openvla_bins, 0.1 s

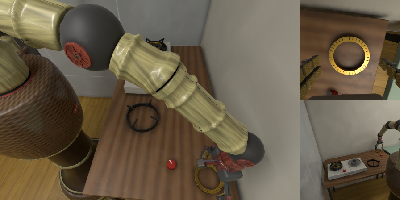R 240 295 587, 2 64 77, 8 77 -64, 132. Base. Camera 1501, -3 -64 -77

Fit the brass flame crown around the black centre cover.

127 128 129 128 128 128 255 128 128 128
